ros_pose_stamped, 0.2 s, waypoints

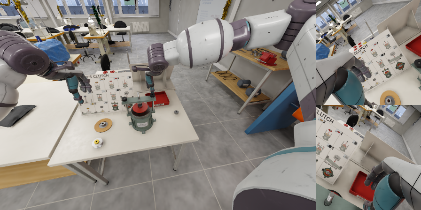R 722 -263 253, 0 1 -100, 95 -31 0, 38, tips 16 34 151, 34 92 155, 9 92 154. L 750 82 316, 1 0 -100, -95 31 0, 68, tips 22 -14 154, 34 -103 155, 9 -102 155. Camera 213 -41 631, 65 -34 -68, -47 -88 0
right_pose: {position: {x: 0.7217, y: -0.2630, z: 0.2531}, orientation: {x: -0.809, y: -0.588, z: -0.002, w: 0.004}}
right_gripper: {position: 0.0380}
right_thumb: {thumb_x: 0.0163, thumb_y: 0.0336, thumb_z: 0.1509}
right_index: {index_x: 0.0338, index_y: 0.0919, index_z: 0.1546}
right_middle: {middle_x: 0.0093, middle_y: 0.0921, middle_z: 0.1544}
left_pose: {position: {x: 0.7501, y: 0.0820, z: 0.3157}, orientation: {x: -0.588, y: 0.809, z: 0.000, w: 0.003}}
left_gripper: {position: 0.0685}
left_thumb: {thumb_x: 0.0217, thumb_y: -0.0136, thumb_z: 0.1535}
left_index: {index_x: 0.0341, index_y: -0.1025, index_z: 0.1549}
left_middle: {middle_x: 0.0091, middle_y: -0.1024, middle_z: 0.1547}

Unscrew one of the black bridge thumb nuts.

right_pose: {position: {x: 0.7000, y: -0.2401, z: 0.2531}, orientation: {x: -0.810, y: -0.586, z: -0.003, w: 0.003}}
right_gripper: {position: 0.0472}
right_thumb: {thumb_x: 0.0247, thumb_y: 0.0238, thumb_z: 0.1535}
right_index: {index_x: 0.0338, index_y: 0.0918, index_z: 0.1546}
right_middle: {middle_x: 0.0093, middle_y: 0.0927, middle_z: 0.1544}
left_pose: {position: {x: 0.7485, y: 0.0836, z: 0.3157}, orientation: {x: -0.589, y: 0.808, z: -0.002, w: -0.001}}
left_thumb: {thumb_x: 0.0217, thumb_y: -0.0141, thumb_z: 0.1536}
left_index: {index_x: 0.0341, index_y: -0.1024, index_z: 0.1549}
left_middle: {middle_x: 0.0091, middle_y: -0.1023, middle_z: 0.1548}
